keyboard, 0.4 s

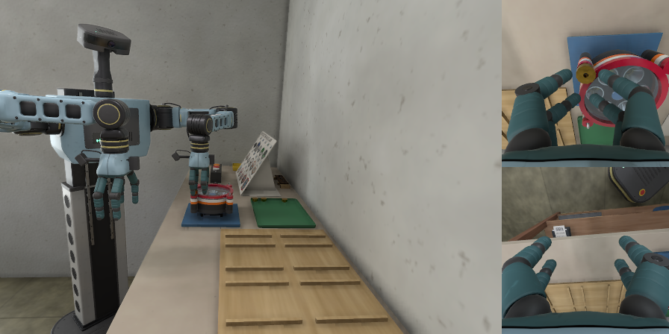R -307 260 633, 2 100 -1, -1 1 100, 87, tips 19 -52 131, 19 52 131, -19 52 131, -19 -52 131. L -160 297 904, 0 100 0, -4 0 100, 33, tips 19 24 131, 19 -25 131, -19 -14 128, -19 14 128. Base. Camera 422, 1 23 97, 100 -5 0

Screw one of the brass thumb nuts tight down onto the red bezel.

L> z2 thumb 0 -1 0 middle 0 -4 1 ring 0 3 1
